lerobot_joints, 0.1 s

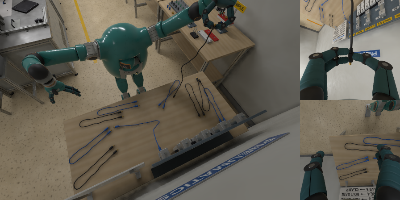R joints -12 99 58 108 110 -114 -64, 315 -464 255, 0 0 -100, 0 100 0, 126, tips 0 -75 146, 12 74 147, -12 74 147. L joints 147 72 -64 49 118 -98 -106, 511 264 638, 54 -59 -60, 74 68 0, 7, tips 0 14 130, 12 -10 131, -12 -10 131. Torso joints 445. Base. Camera 872 -173 974, -42 20 -88, 40 92 2
{"right_j1.pos": -11.6, "right_j2.pos": 99.2, "right_j3.pos": 58.4, "right_j4.pos": 108.3, "right_j5.pos": 109.8, "right_j6.pos": -114.3, "right_j7.pos": -63.7, "right_grip.pos": 100, "right_thumb_x.pos": 0.0, "right_thumb_y.pos": -74.9, "right_thumb_z.pos": 145.6, "right_index_x.pos": 11.5, "right_index_y.pos": 73.6, "right_index_z.pos": 146.7, "right_middle_x.pos": -11.5, "right_middle_y.pos": 73.6, "right_middle_z.pos": 146.7, "left_j1.pos": 146.9, "left_j2.pos": 72.1, "left_j3.pos": -64.1, "left_j4.pos": 49.1, "left_j5.pos": 117.9, "left_j6.pos": -98.5, "left_j7.pos": -106.4, "left_grip.pos": 5, "left_thumb_x.pos": 0.0, "left_thumb_y.pos": 13.9, "left_thumb_z.pos": 129.6, "left_index_x.pos": 11.5, "left_index_y.pos": -9.6, "left_index_z.pos": 131.0, "left_middle_x.pos": -11.5, "left_middle_y.pos": -10.2, "left_middle_z.pos": 130.8, "t1.pos": 444.9, "forward.pos": 0.0, "left.pos": 0.0, "turn_left.pos": 0.0}

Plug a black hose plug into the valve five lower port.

{"right_j1.pos": -11.6, "right_j2.pos": 99.2, "right_j3.pos": 58.4, "right_j4.pos": 108.3, "right_j5.pos": 109.8, "right_j6.pos": -114.3, "right_j7.pos": -63.7, "right_grip.pos": 100, "right_thumb_x.pos": 0.0, "right_thumb_y.pos": -74.9, "right_thumb_z.pos": 145.6, "right_index_x.pos": 11.5, "right_index_y.pos": 73.6, "right_index_z.pos": 146.8, "right_middle_x.pos": -11.5, "right_middle_y.pos": 73.6, "right_middle_z.pos": 146.8, "left_j1.pos": 147.0, "left_j2.pos": 72.1, "left_j3.pos": -64.1, "left_j4.pos": 49.1, "left_j5.pos": 117.9, "left_j6.pos": -98.5, "left_j7.pos": -106.4, "left_grip.pos": 0, "left_thumb_x.pos": 0.0, "left_thumb_y.pos": -0.1, "left_thumb_z.pos": 120.5, "left_index_x.pos": 11.5, "left_index_y.pos": 3.3, "left_index_z.pos": 122.0, "left_middle_x.pos": -11.5, "left_middle_y.pos": 2.2, "left_middle_z.pos": 123.5, "t1.pos": 444.9, "forward.pos": 0.2, "left.pos": -0.1, "turn_left.pos": 0.0}
